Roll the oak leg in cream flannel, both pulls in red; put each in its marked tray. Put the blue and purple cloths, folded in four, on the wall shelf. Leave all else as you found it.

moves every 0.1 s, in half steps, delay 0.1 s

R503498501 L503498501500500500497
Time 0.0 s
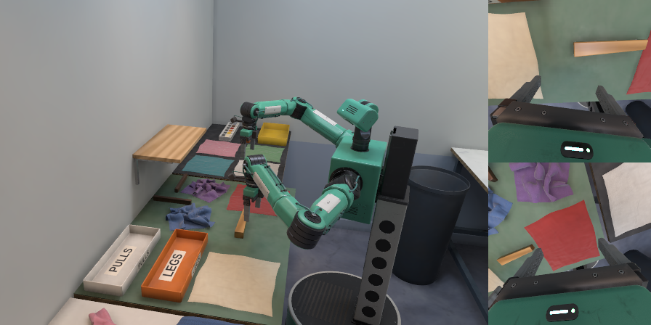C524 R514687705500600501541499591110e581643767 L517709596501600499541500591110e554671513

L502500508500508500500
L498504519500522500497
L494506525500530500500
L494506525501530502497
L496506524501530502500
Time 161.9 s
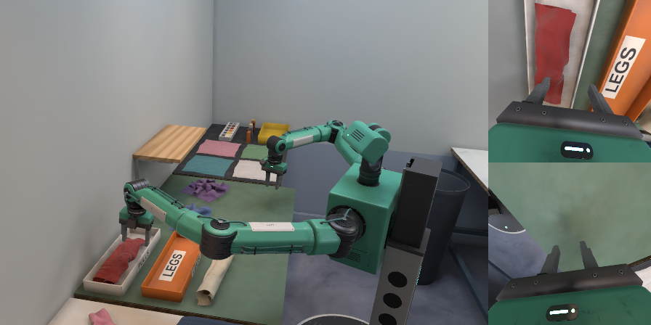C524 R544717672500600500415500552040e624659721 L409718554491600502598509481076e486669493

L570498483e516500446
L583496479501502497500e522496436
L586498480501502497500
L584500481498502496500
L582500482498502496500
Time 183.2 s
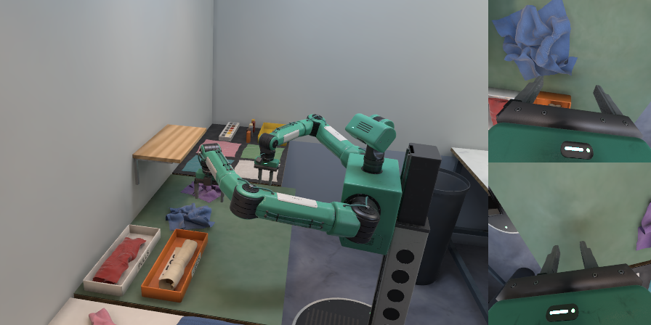C524 R535717681499600500405499531040e601659747 L472709623500600500598500480100e510661538

L498498505500506500500 B501485514
L500498504500506500500 B500486514
L500498504500506500500e501496511 B500487513
L499498503500504500500 B500487512
L499498503500504500500 B501488512
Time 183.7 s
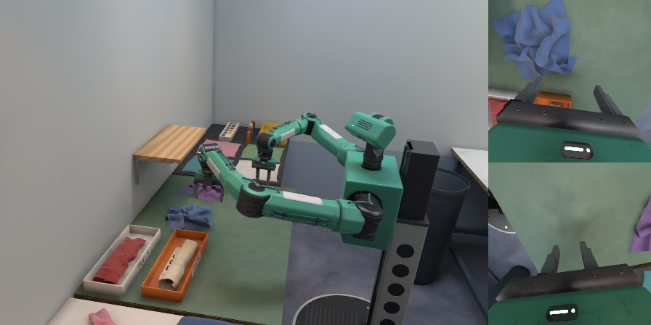C524 R533717683499600500403500526040e595659752 L472709623500600500598500480100e515660541

L500500504500504500500 B501489511
L499500503500504500500 B500489510
L501498502501504502500 B500490509
L503496501501504502500 B500492508
L500498500 B500493507
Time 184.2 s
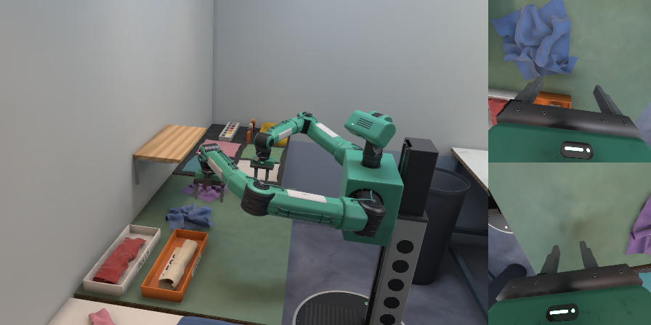C524 R531717684499600500403500522040e591659756 L472709623500600500598500480100e519661542

L499500498500502500500 B500494506
L500498500 B500495505
L501498502500502500500 B500497503
B500498502
hold
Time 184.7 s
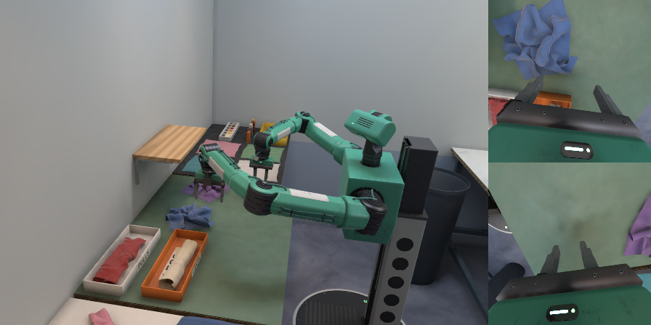C524 R530717685499600500402500521040e589659757 L472709623500600500598500480100e520661543

hold
R498498496 L502498499500498500496
R480500492500494500500 L504502498500486500500
R463502487500490500497 L503508496500474500496
R454504485500490500500 L502512495500468500500
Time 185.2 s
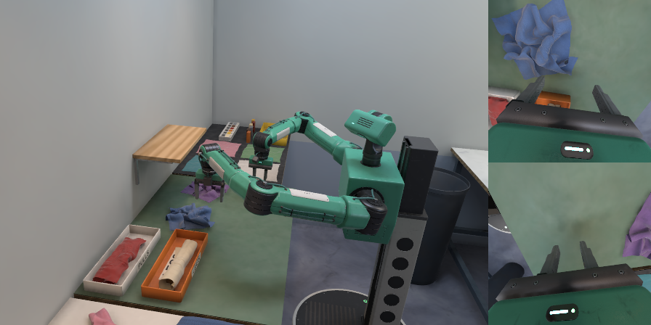C524 R526717683500600500401500517037e585659755 L472710623500600500600500490092e520661543

R454504483501488502500 L503510496500468500496
R454504485501488502500 L504508498500468500500
R455502486500488500500 L504508498500466500496
R454502485500488500500e465500470 L504510498502466499500e499502503
R454504483501488502500e466500468 L504510498502468499496e500500500
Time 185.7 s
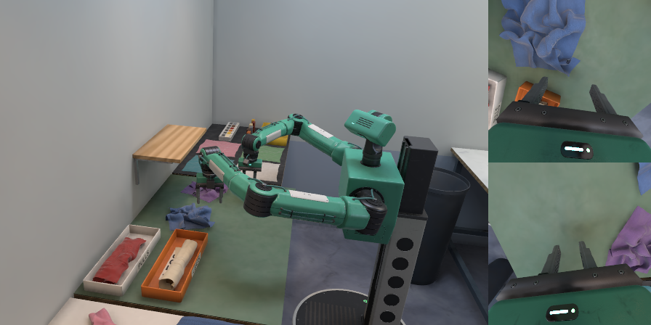C524 R514719680500600500400500506037e576660747 L472713623500600500598500519084e520662543

R456504484501488502500e466504468 L504508498500468500500
R456504484500488500497 L504510498500468500496
R454502485500490500500 L504510498500468500500
R454502485501490502500 L503510496500468500496
R454504485499488503500 L504508498500468500500
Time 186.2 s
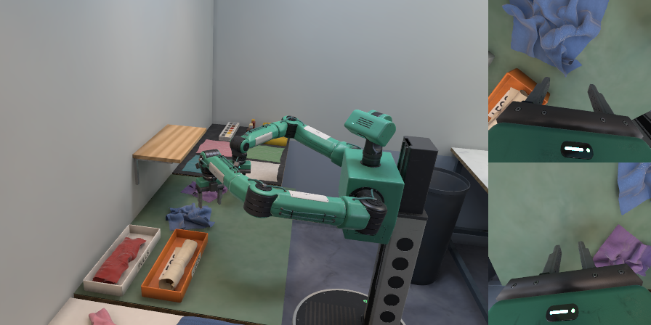C524 R500720675501600500400501495034e567662739 L473716623500600500587500549072e520663542

R455504486499488503500 L504508498500468500496
R455504486500488500500 L504508498500468500500
R454502485500488500497e468504458 L504508498500468500496e500502504
R454504485501488502500 L504510498500468500500e501500502
R454502485501488502500 L504508498500468500496e501500502
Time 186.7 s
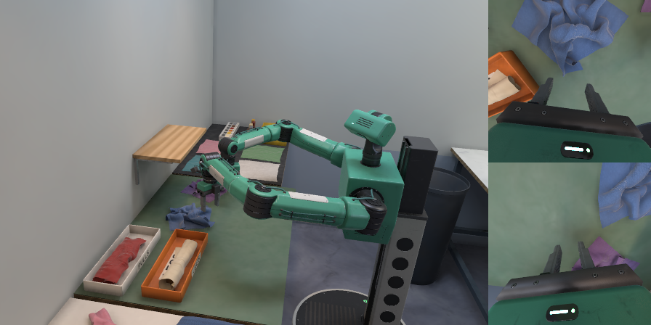C524 R486722671500600500402500482031e559663729 L473720622500600499566500575064e520663542

R454504485500488500500 L504508498500466500500
R456504484500490500500 L504508498502468499496
R457504485501490502500 L504510498502468499500
R455504486499488503497 L504510498500468500496
R454504485499488503500 L504508498500468500500
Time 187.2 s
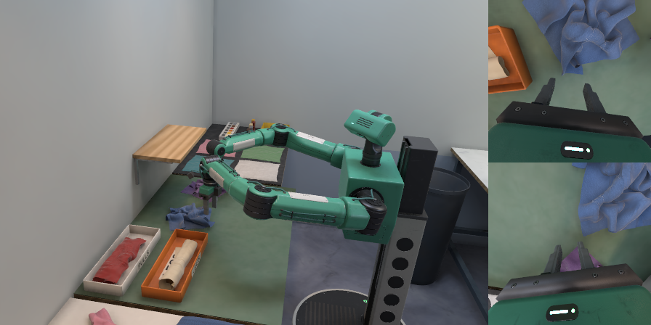C524 R474723667500600500404500473031e552666716 L473723622500600500542500591052e520664541

R458504487501490502500 L503508501500470500496
R476500492501494502500 L502504499500482500500
L504500498501494502496
R503498501
R503498501500500500500 L503496501500500500496
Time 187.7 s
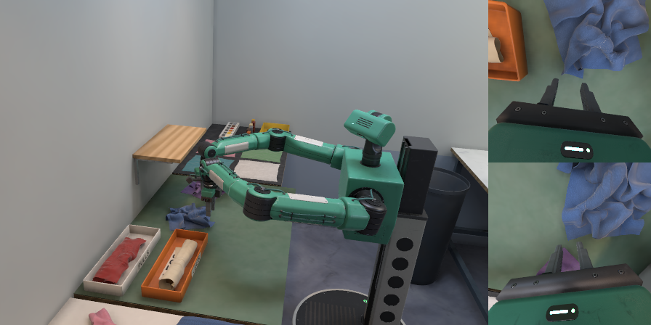C524 R467724665500600500406500467028e549668710 L474724622500600500525500597044e520665540

hold
L501500502500500500496
hold
L502498499500502500496
hold
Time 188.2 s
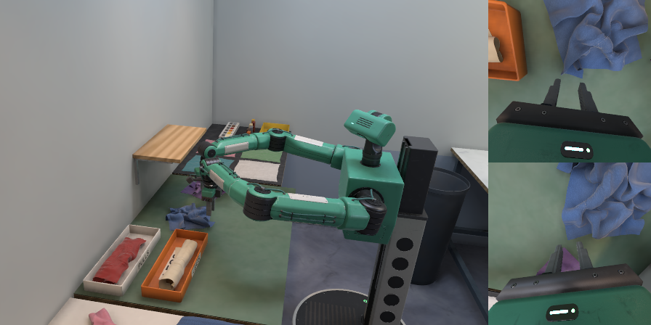C524 R466724665500600500406500467028e549668709 L474724622500600500525500597032e520665541

L502498499500500500497
hold
hold
R503496501
R504496503
R504496503
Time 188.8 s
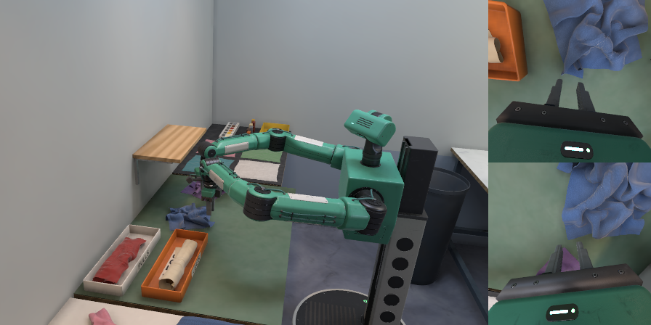C524 R466724665500600500406500467028e549668710 L473724622500600500525500597029e520665541

hold
hold
R500514500 L505514511500496500500
R496530500500498500500e493516486 L508530521500490500500
R496536500 L507536523500488500500
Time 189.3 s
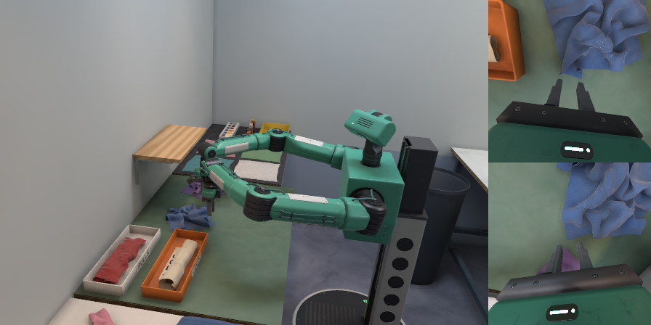C524 R466728666500600500406500466028e549669709 L474729625500600500520500598029e519667543

R496532500 L508532521500490500500e496510524
R497530499501498502500 L507530514500490500500e498508519
R500528500 L504526509501490502500e497514513
R502526499 L504524503e497518508
R502522499 L503522501500498500500e497518508
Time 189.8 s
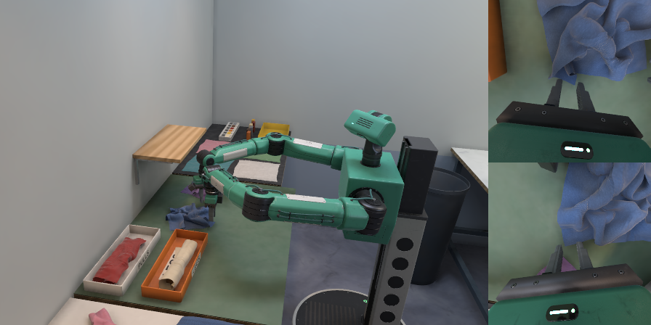C524 R465737665500600500406500465028e548674708 L475737627500600500513500599029e519669546

R502520499 L503522501
R503520501 L503520501
R503520501 L502518499
R503516501 L502514499
hold
